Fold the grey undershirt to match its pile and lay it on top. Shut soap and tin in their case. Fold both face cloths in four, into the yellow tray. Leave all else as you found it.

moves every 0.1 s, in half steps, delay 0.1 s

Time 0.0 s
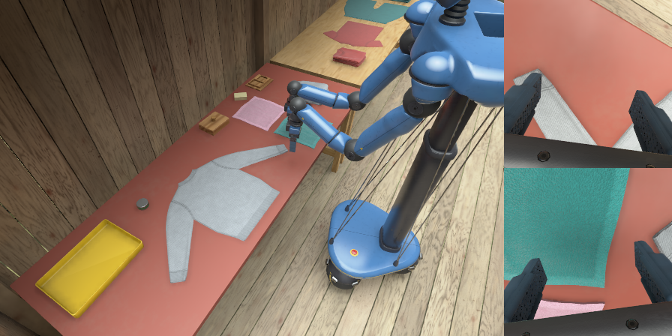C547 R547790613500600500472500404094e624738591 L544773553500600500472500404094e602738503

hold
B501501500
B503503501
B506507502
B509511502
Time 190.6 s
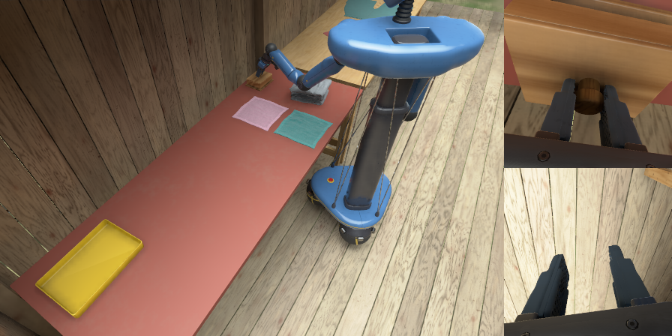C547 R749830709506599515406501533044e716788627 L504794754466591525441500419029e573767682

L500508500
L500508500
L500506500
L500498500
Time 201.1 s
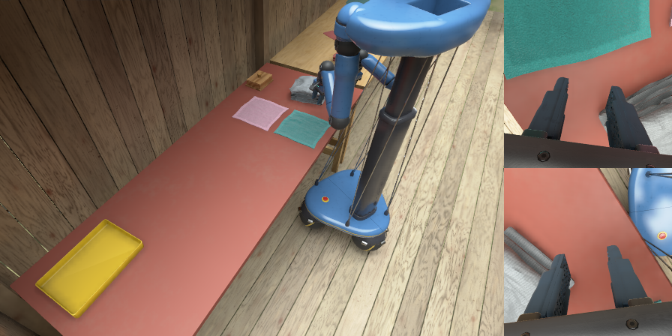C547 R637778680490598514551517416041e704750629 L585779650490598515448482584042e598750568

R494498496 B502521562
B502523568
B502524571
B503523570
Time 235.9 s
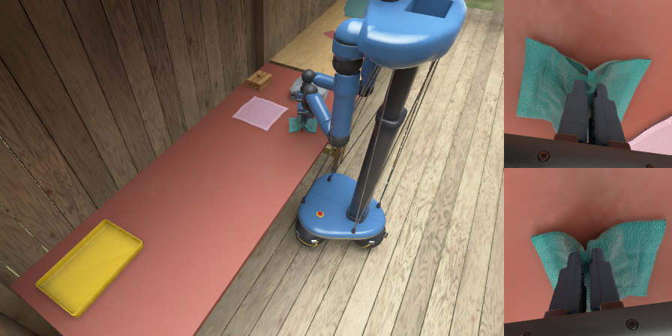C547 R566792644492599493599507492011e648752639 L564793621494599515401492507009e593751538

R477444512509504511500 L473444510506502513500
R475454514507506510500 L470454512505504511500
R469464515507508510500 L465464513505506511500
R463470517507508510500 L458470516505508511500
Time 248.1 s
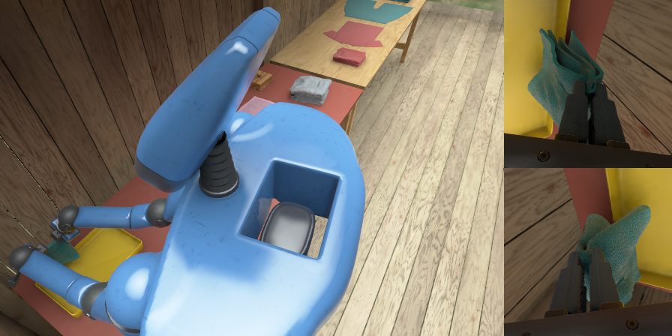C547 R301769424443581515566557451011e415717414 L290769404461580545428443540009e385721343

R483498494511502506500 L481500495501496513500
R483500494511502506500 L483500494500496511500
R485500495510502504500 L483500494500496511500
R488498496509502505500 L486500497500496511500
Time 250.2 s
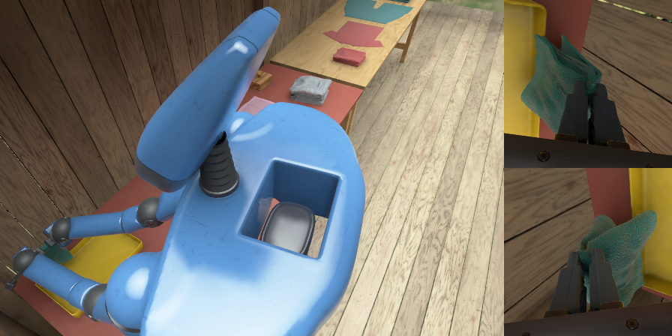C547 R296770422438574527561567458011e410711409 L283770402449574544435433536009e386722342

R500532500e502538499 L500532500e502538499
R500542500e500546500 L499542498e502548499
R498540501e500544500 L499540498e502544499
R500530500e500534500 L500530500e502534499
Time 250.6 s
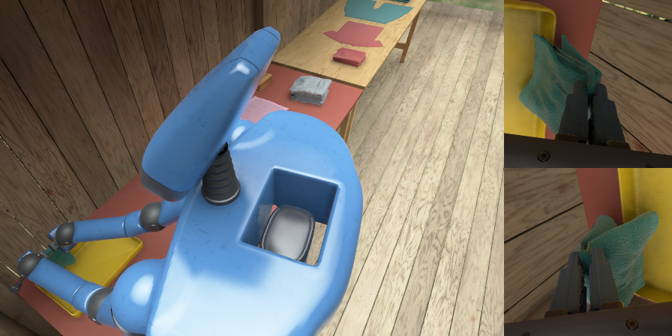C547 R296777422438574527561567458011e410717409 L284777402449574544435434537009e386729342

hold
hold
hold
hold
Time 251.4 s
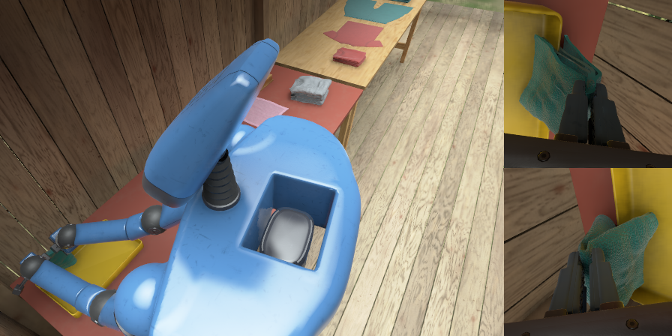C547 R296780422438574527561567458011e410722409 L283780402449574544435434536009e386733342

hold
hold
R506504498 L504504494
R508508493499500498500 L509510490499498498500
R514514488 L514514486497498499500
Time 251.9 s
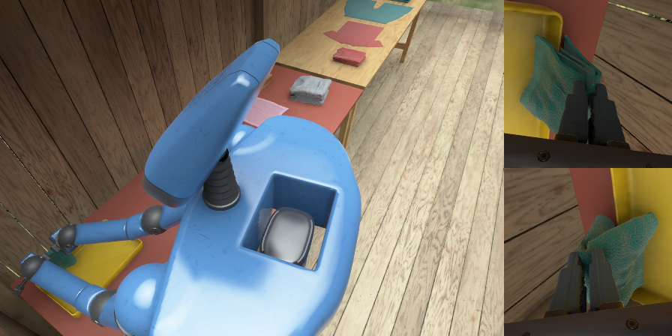C547 R296780422438574527561567458011e411722409 L284780402449574544435434537009e386733342

R518516486497500497500 L516516485497500499500
R524520484497500497500 L521520483497500497500
R524518484498500494500 L523520482496500495500
R526520483498500494500 L525520481496500495500
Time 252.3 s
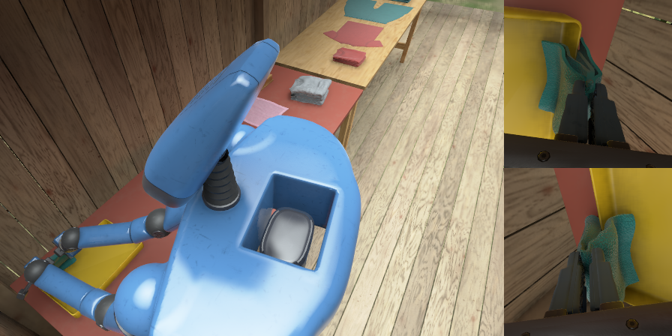C547 R300784418440576525563564456011e414726408 L288784399450576542433436538009e389737340

R526520483498500494500 L525520481498500494500
R526520483497500493500 L525520481498500494500
R526518483495500493500 L526518483495500493500
R527520483495500493500 L526520483495500493500
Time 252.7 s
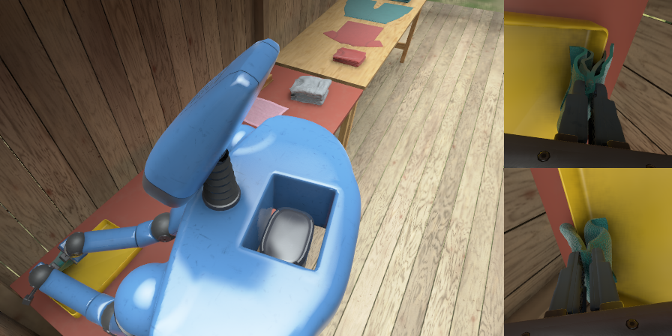C547 R305789415443579524566561455011e417730407 L293789395454579540431439539009e393741337

R527520483497500493500 L526520483495500493500
R526520483497500493500 L527520481495500493500
R526520483495500493500 L525520481495500493500
R526520483495498493500 L525520481495500493500
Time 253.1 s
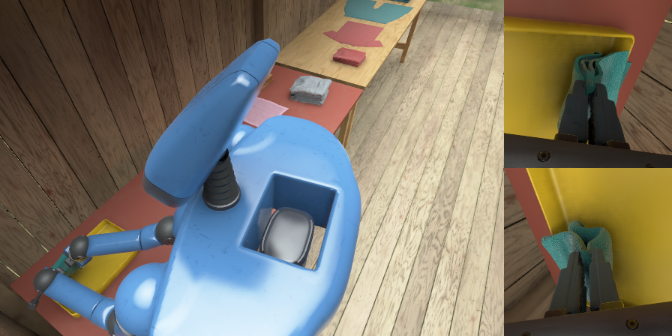C547 R311793411448582521569556453011e420734406 L299793391458582538428444541009e396744336

R526520483497498493500 L525520481495500493500
R528520484497500493500 L526520483495500493500
R526518483496500495500 L527520483495500493500
R526520483495500493500 L527518481495500493500
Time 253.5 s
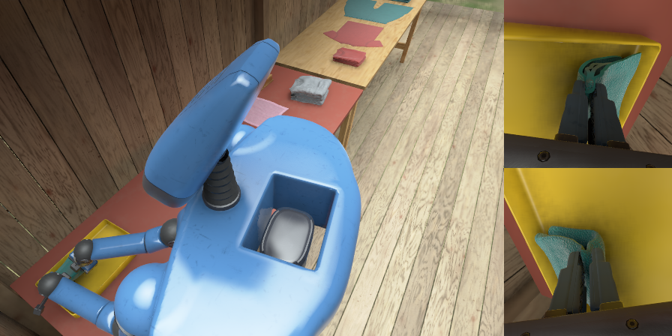C547 R316798407452586518572551452011e424737406 L304798387462585535426449543009e400747334

R527518483497500493500 L527518481495500493500
R527516483497500493500 L526518483495500493500
R528518484495500493500 L526518483495500493500
R526516485496500495500 L526518483495502493500
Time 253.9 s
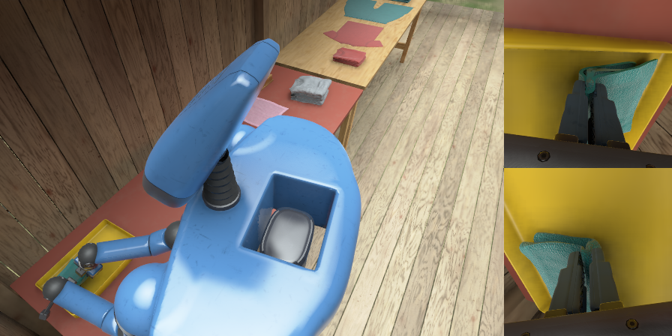C547 R322802403456588516574546451011e427740405 L310802383466588532423454545009e403749332

R525516486498500494500 L524514484498500494500
R519514488498500494500 L519512488498500494500
R513508490 L513510490
R509506494 L507506495497500497500
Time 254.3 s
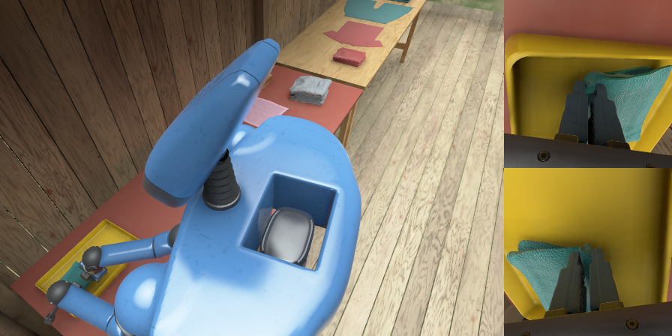C547 R327805400459590513576542450011e430742404 L315805380469590531422458546009e406751330

R504504499499500498500
L500502500
R501504502
R501504502499500498510 L502502499499500498510
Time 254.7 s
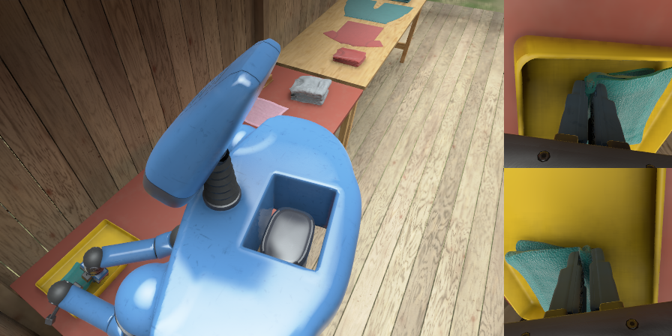C547 R328805399459590513576542450011e430743404 L316806380470591530422459546009e407751330

R503504501 L502502499499500498504
R506502500499500498514 L503500497499500498517
R509502496500498496500 L507498495
R509494494500498496505 L510492494499500496521
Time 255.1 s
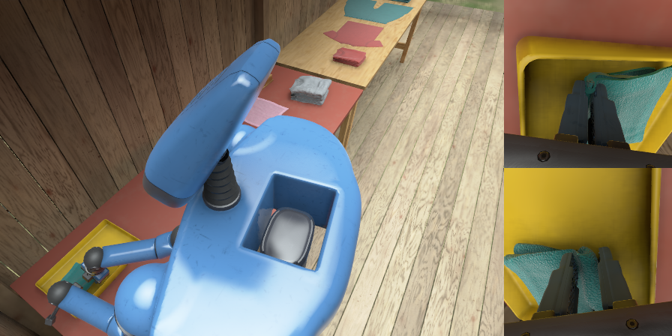C547 R329806399460591513576541450025e431743404 L317806379471591530421459546014e407752330

R510482494498500494500 L510480494496500495500
R510472494497500493500 L510472494495500493506
R507468495497500493500 L509470496495500493500
R505470496497500493500 L506472498494500496500
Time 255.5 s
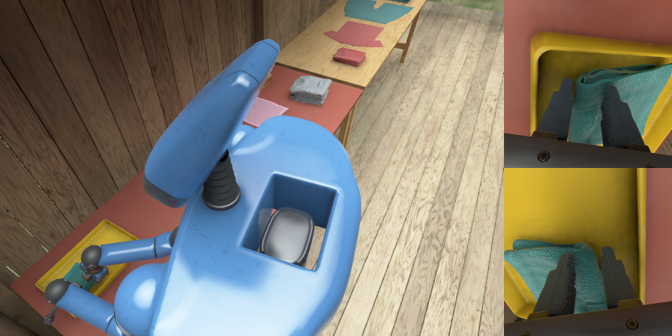C547 R331801398464593511579536450030e431743404 L319801378474593527420464547032e407752330

R502476499499500492500 L502476499494500496500
R500482500 L500480500
R500490500499500498500 L500488500499500498500
hold
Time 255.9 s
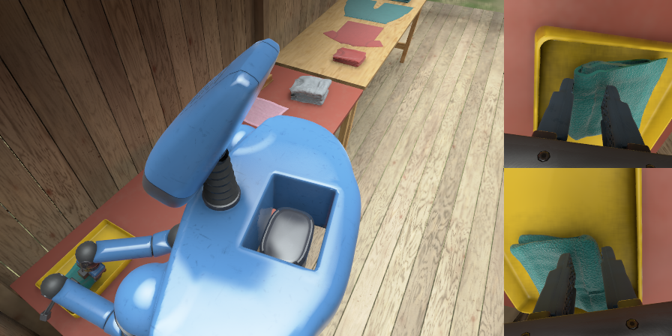C547 R332797398468594510580532450030e429742404 L319796378476594524419467548032e406751331

hold
hold
R508496514499500496503 L504498505497500497500
R515494533500498494504 L508496510496498495503
R525492552499494492500 L512492513493494494500
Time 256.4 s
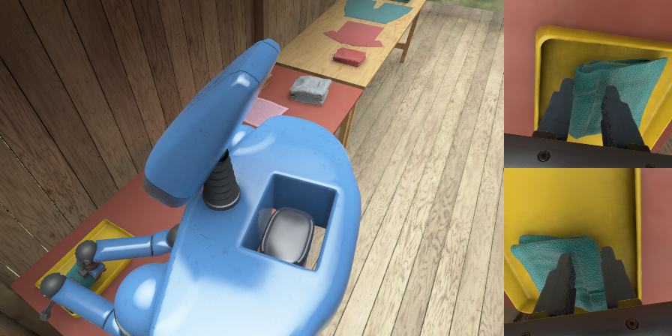C547 R332796399470595510580531449030e429742405 L320796378478595524418469549032e405750331

R531490567498494490500 L516488517491492493504
R537488576499494486500 L519486520490492491500
R539486581499492486504 L519486520489492489506
R540486583497492486500 L519488520489492489500
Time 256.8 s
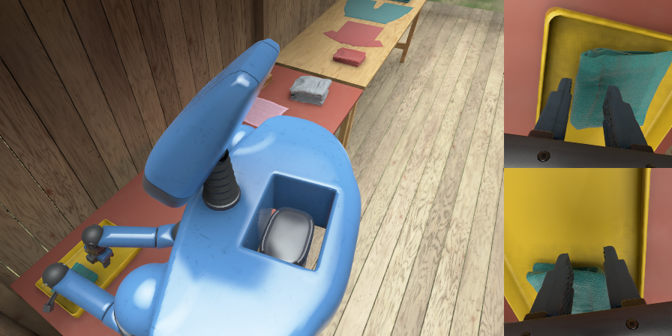C547 R339794412477597508585524453034e432744411 L323794381482597517415476546036e404749335

R537488582497492486500 L519488520489492489500
R535486577499492486500 L518488519490492491500
R532488569499494487500 L516488517491492493500
R527490556498496490500 L514490514493494492500
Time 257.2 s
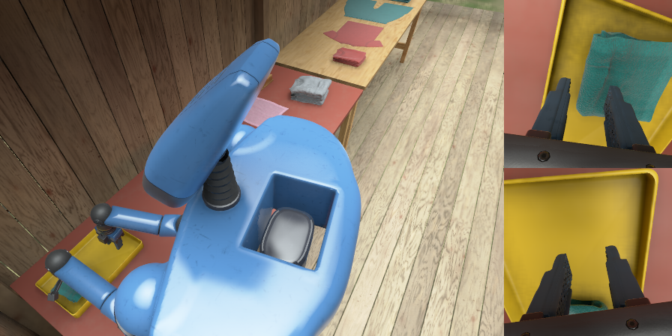C547 R347791430487599504590514458038e433745419 L327791386488599508410486542038e401745340

R520492539499496492503 L510492509493496494503
R510496520
hold
L500500500
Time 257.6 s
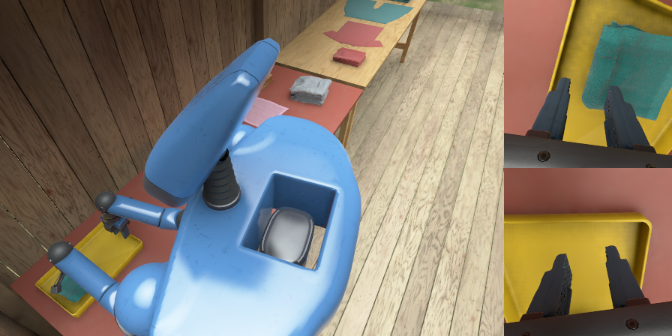C547 R351790440492600503591508460040e433744423 L329790388492600503408492539041e400743343

hold
hold
R501498502
hold
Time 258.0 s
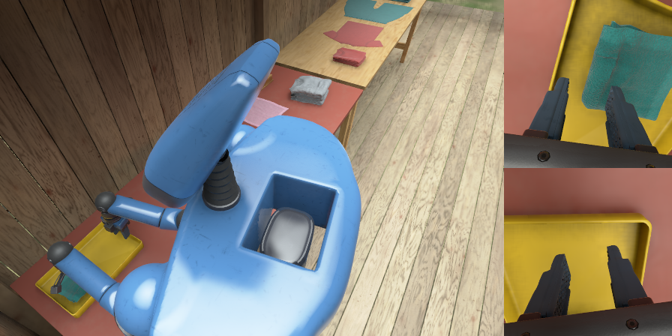C547 R351790440492600503591508460041e433744423 L329790388492600503408492539041e400743343

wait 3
L500498500
R500490500e500490500 L500488500e500490500
R500474500e500474500 L500472500e500474500
R502460499e500462500 L502460499e500462500
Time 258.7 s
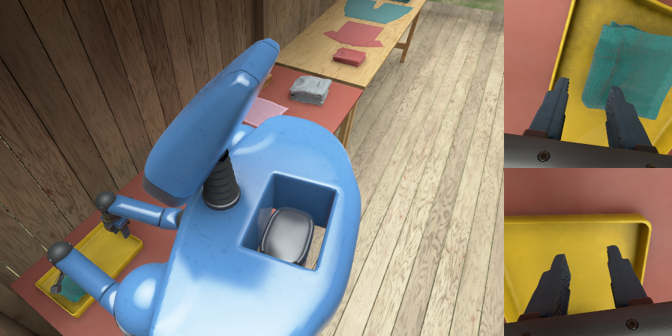C547 R351789440492600503591508460041e433744423 L329789388492600503408492539041e400743343

R502456499e500458500 L502456499e500458500
R502462499e500460500 L502462499e500460500
R500478500e500474500 L500478500e500474500
hold
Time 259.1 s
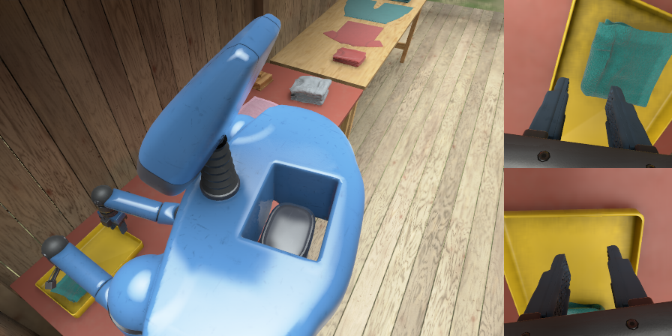C547 R351780440492600503591508460041e433735423 L329780388492600503408492539041e400734343

R500500500
hold
hold
hold
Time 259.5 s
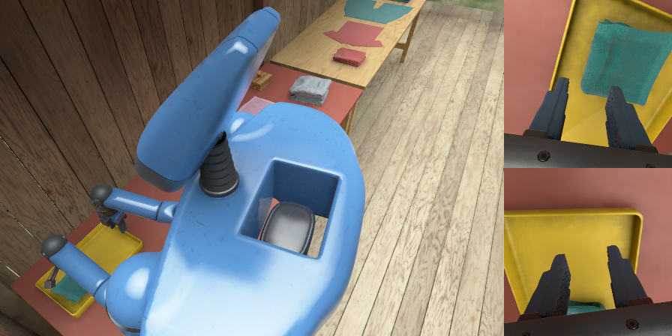C547 R351780440492600503591508460041e433734423 L329780388492600503408492539041e400733343

B500498499
B498492497
B496482493
B495472489
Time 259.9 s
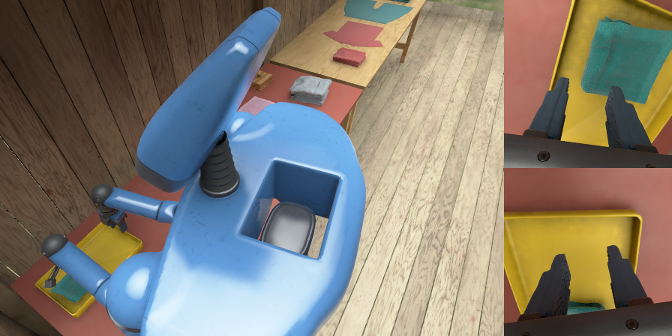C547 R352779441492600504591508460041e434734424 L329780389492600503409492540041e400733345

B493464485
B491458482
B490452480
B490449479
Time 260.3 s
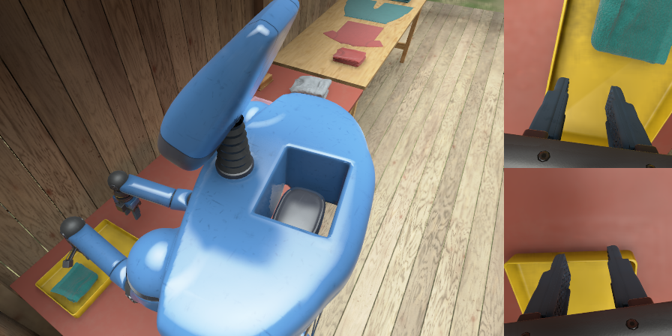C547 R364779460493600504589508456041e446734439 L340780409492600503410492544041e408733361

B489448479
B489448478
B489448478
B490451480
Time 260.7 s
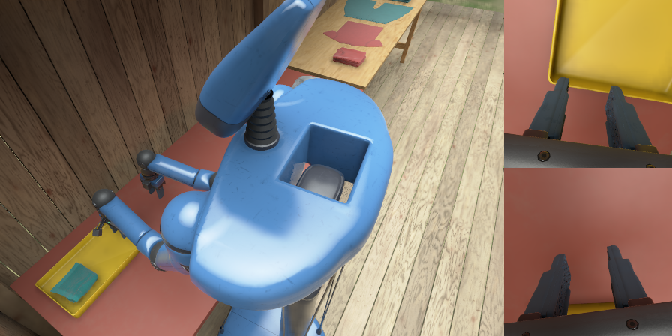C547 R385779487493600504586508450041e465734461 L357780438493600504414492550041e422733386

B491456482
B492462484
B494470487
B496478491
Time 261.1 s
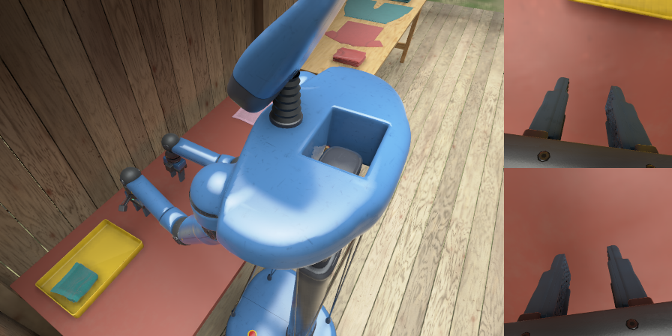C547 R405779510493600504583508445041e482734479 L374779463492600504417492554041e436733406

B498487494
hold
B500497500
B500493501
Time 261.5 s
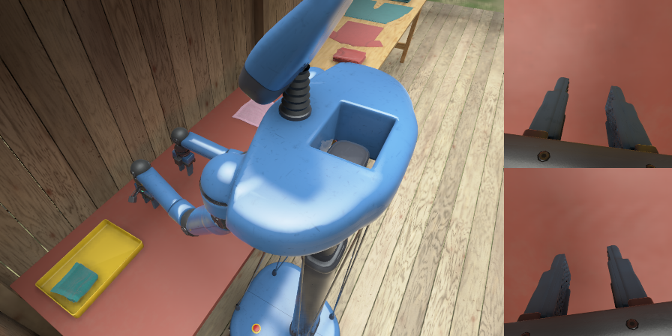C547 R411779517493600504582508444041e488734485 L380779471493600504418492556041e440733413

B500487500
B500482499
B500477499
B500473500
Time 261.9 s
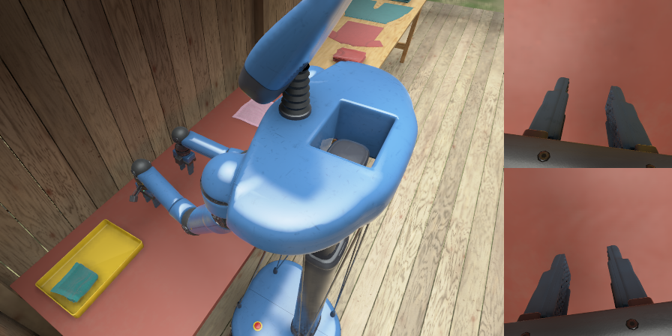C547 R413779520493600505582508444041e491734488 L381780473493600505418492556041e443733416

B501469500
B501465500
B501462500
B500458500
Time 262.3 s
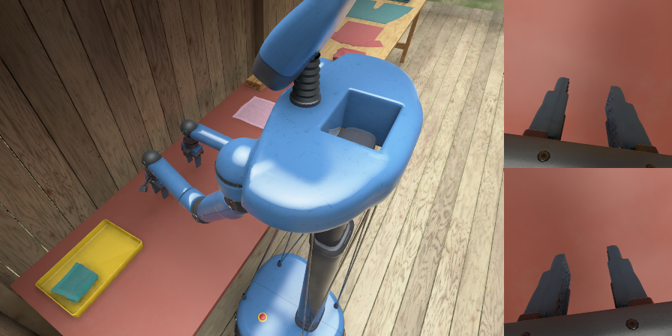C547 R420779532493600505582508444041e498734500 L389780486493600504418492556041e450733428

B500454500
B501451500
B501448500
B501445500
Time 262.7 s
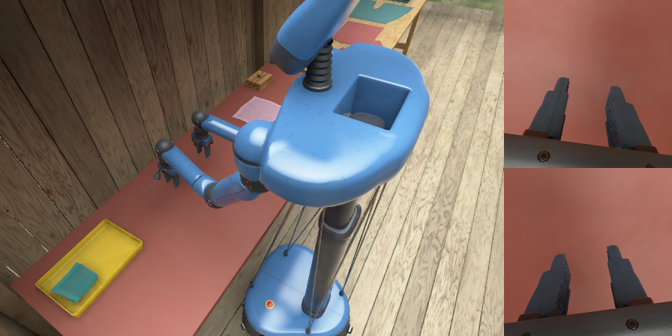C547 R431779549493600505582508444041e508734517 L400779502493600504418492556041e460733445

B501442500
B501440500
B501438499
B501436499
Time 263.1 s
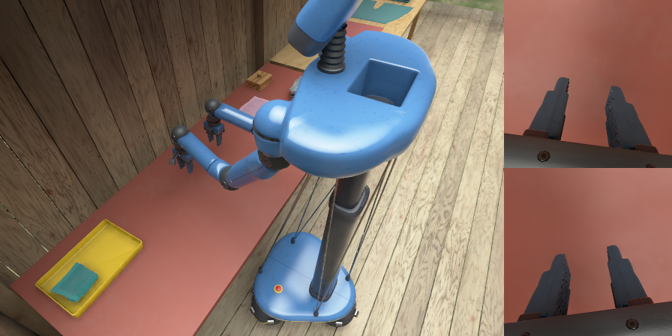C547 R444779571493600505582508444041e522734539 L413780524493600504418492556041e474733467

B501435500
B501434500
B501434500
B501433500
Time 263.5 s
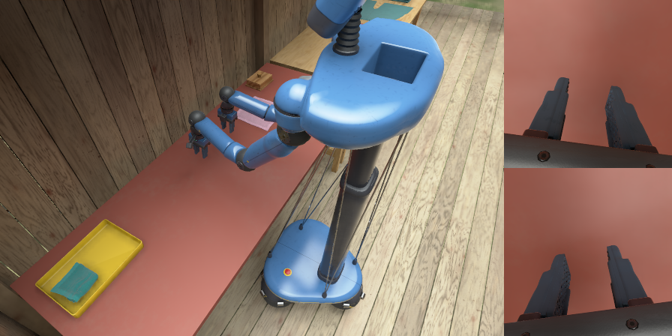C547 R460779595493600505582508443041e537734563 L428780549493600504418492556041e489733491

B501433500
B501433499
B501434499
B501436500
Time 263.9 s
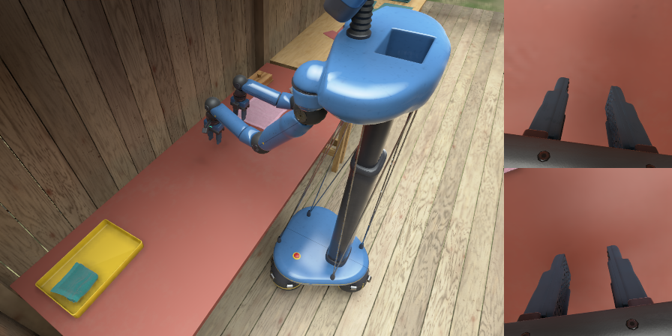C547 R476779621493600505582508443041e553734588 L444780574493600504418492556041e505733517

B501437500
B501438500
B501440500
B501443500
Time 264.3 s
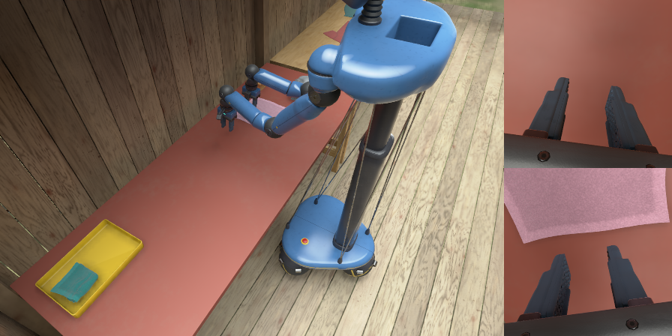C547 R491779645493600505582508443041e568734612 L459780598493600504418492556041e520733541

B500445499
B500447499
B501451500
B501454500
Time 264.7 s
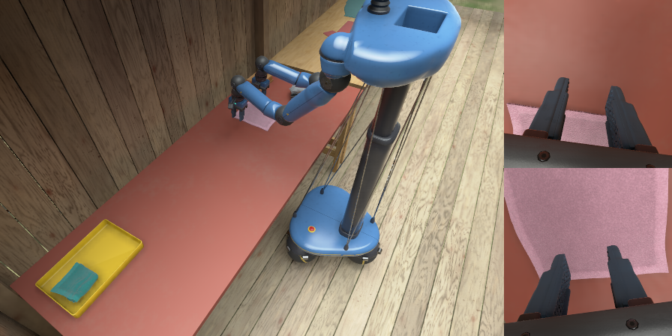C547 R505779666493600505582508443041e582734633 L473780620493600504418492557041e533733561

B501458500
B501462500
B501466500
B500470500
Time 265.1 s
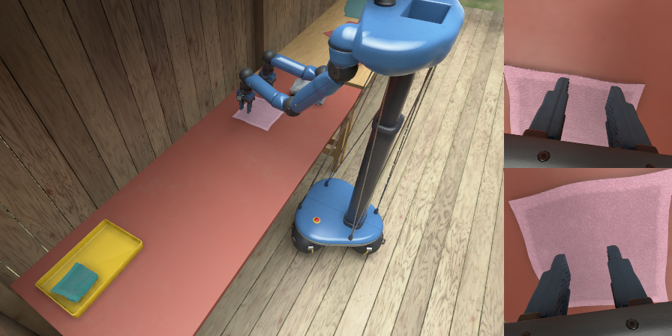C547 R515779682493600505582508443041e592734649 L483780636493600504418492556041e543733578

B500474500
B500479500
B500483500
B500488500
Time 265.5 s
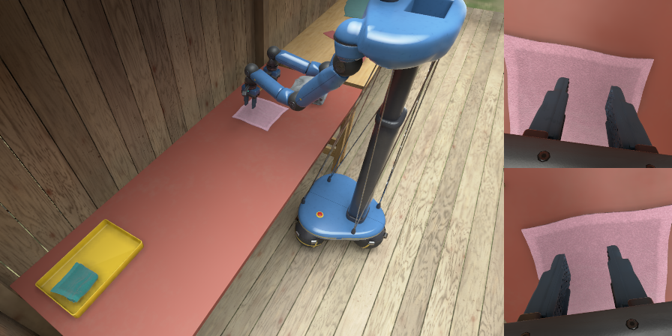C547 R521779692493600505582508443041e598734659 L489779646493600504418492556041e550733588

B500492500
hold
hold
hold
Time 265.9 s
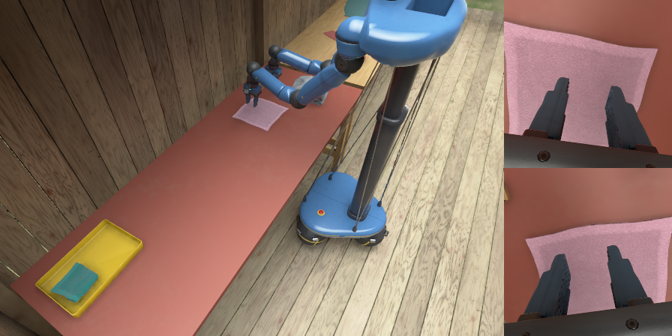C547 R523779695493600505582508443041e600734663 L491780649493600504418492556041e552733591

R497510495 L497510495
R495522492499500498500 L495522492499500498500
R492534488 L494534487
R490542488498498497500 L491540487499500498500
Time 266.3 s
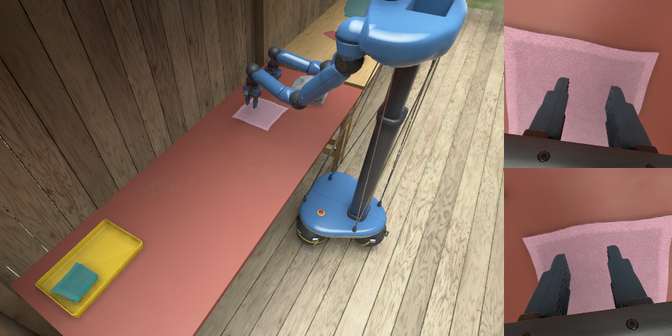C547 R522782694494600504582508443041e600734662 L490782647493600504418492556041e551733590

R490548488498498497500 L491548487498498497500
R491550489498500497500 L492552488499498496500
R496554493498500497500 L495554492498500497500
R498554497498500497500 L498554497498500497500
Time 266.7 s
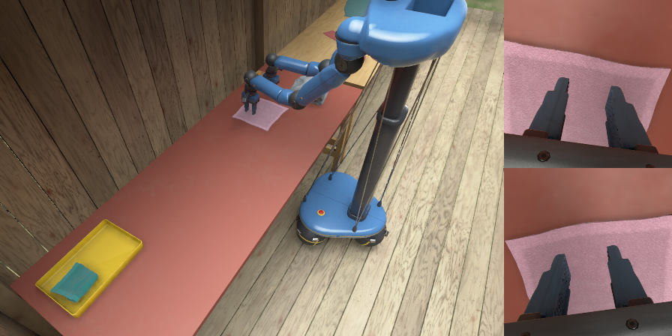C547 R520792691496600503583504444041e597732662 L489792645496600503417495556041e550733589

R500552500498500497500 L501550502498500497500
R501546502 L503546501498500497500
R502538503497500499500 L501536502498500497500
R501526502497500499500 L501528502
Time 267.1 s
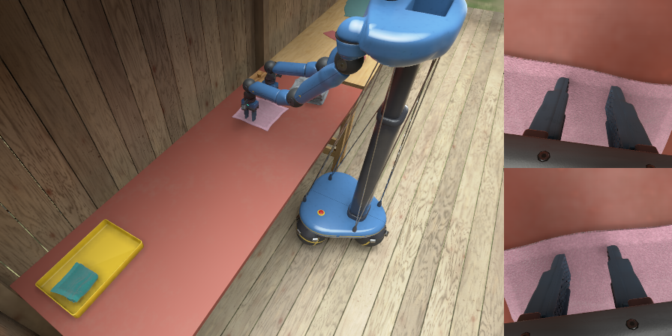C547 R520804691499600501583501444041e594729663 L488804645499600501417499556041e547730591

R500512500499500498500 L501514502
hold
R500498500
hold
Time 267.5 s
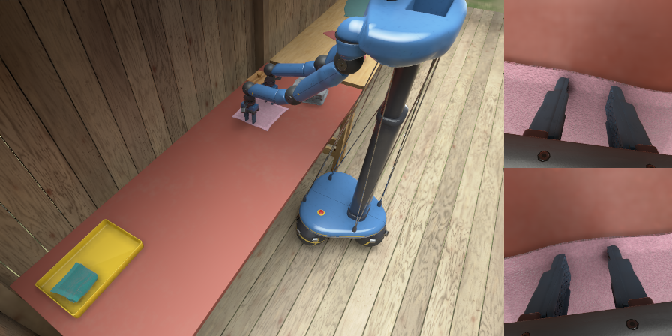C547 R520808691500600500583500444041e592727664 L488808645500600500417500556041e546728593

hold
hold
L501500502
hold
hold
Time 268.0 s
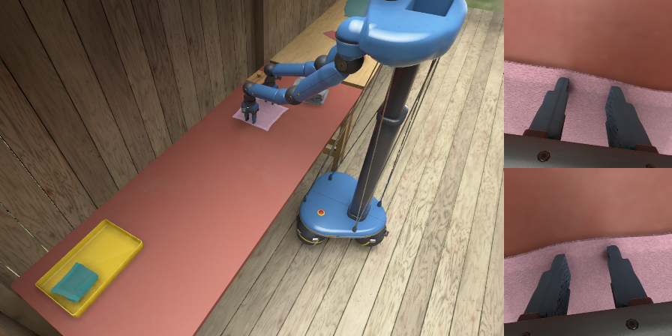C547 R520808691500600500583500444041e592727664 L489808645500600500417500556041e546728593

hold
R500502500 L500502500
R500506500 L500506500
R500506500 L500510500
R502504499 L500510500
